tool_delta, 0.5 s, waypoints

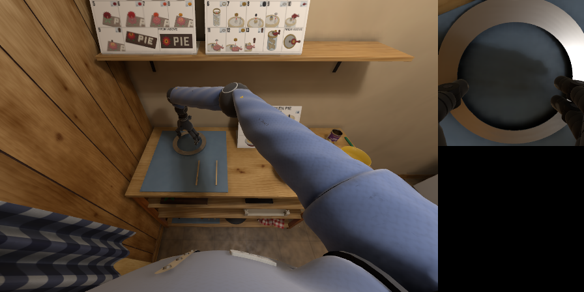R -226 787 756, 1 100 0, 92 -1 -39, 121, tips 0 -72 177, 15 71 178, -15 71 178. Base. Head 0 49. Camera 839, 0 75 66, 100 0 0

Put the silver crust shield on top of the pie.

R500499515500501500501t500499500i500501500m500501500 B500500500 E500500
